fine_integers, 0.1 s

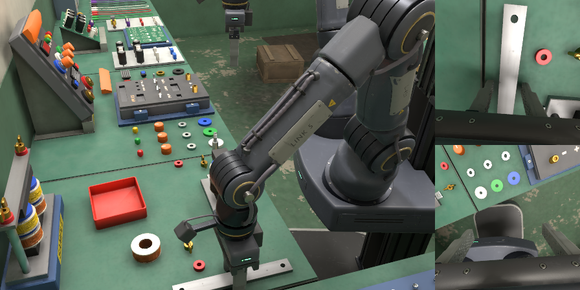R 360 -112 233, 0 0 -100, 0 -100 0, 110. L 360 434 13, -1 0 -100, 30 -95 0, 44. Base. Camera 378 906 604, 2 -84 -55, -100 -2 0
36002,-11184,23328,31408,6,-34,11000,36008,43351,1270,31029,4833,-90,4435,0,0,0

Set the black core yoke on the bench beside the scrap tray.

36003,-11180,23340,31413,6,-16,11000,36095,43310,3279,31026,4851,-81,4436,8,-8,-2
